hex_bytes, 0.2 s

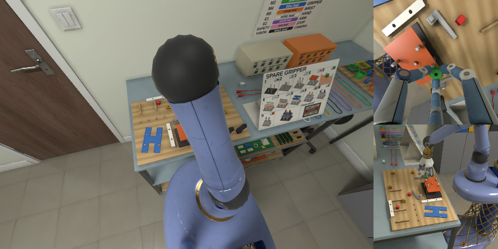R 47 600 445, 0 100 2, 72 -2 69, 20, tips 0 -17 146, 16 9 146, -17 10 146. Base. Head -15 57. Camera 728, 0 84 54, 100 0 0

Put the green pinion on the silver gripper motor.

73769783880F8067D2F57800800800800800800800800800800800800800800
